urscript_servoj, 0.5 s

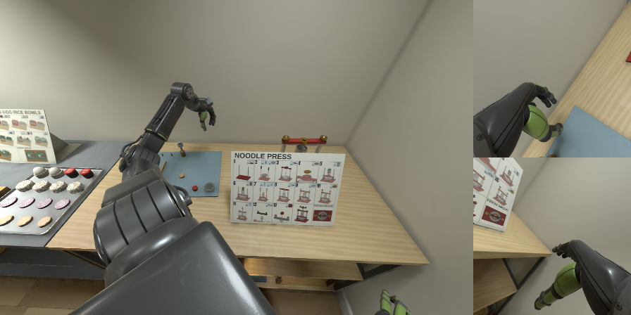R joints 26 47 -90 129 -47 -85 96, 368 -134 72, 58 0 -81, 81 -1 58, 96, tips 15 -12 123, 21 106 124, 4 106 125, -13 107 122, -28 104 102. L joints 1 66 35 78 57 -79 -3, 390 686 235, 0 0 -100, -91 -42 0, 42, tips 15 -18 124, 24 -75 125, 6 -75 125, -9 -40 66, -21 -39 59. Torso joints 452. Base. Head 51 43. Camera 73 67 647, 46 57 -68, 78 -63 0
servoj([0.4605, 0.8149, -1.5749, 2.2520, -0.8154, -1.4912, 1.6820]) # right
rq_move(0) # right
set_thumb([0.015, -0.012, 0.123]) # right
set_index([0.021, 0.106, 0.124]) # right
set_middle([0.004, 0.106, 0.125]) # right
set_ring([-0.013, 0.107, 0.122]) # right
set_little([-0.028, 0.104, 0.102]) # right
servoj([0.0190, 1.1545, 0.6078, 1.3535, 1.0015, -1.3757, -0.0497]) # left
rq_move(143) # left
set_thumb([0.015, -0.018, 0.124]) # left
set_index([0.024, -0.075, 0.125]) # left
set_middle([0.006, -0.075, 0.125]) # left
set_ring([-0.009, -0.040, 0.066]) # left
set_little([-0.021, -0.039, 0.059]) # left
set_torso([0.452])
set_base([0.000, 0.000, 0.0000])
set_head([0.8951, 0.7423])

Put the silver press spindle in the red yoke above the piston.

servoj([-0.1218, 1.0682, 0.8396, 1.2180, 0.7717, -1.3091, 0.0426]) # left
set_middle([0.006, -0.076, 0.125]) # left
set_little([-0.022, -0.040, 0.059]) # left
set_base([0.000, 0.000, 0.0004])
set_head([0.8922, 0.7409])
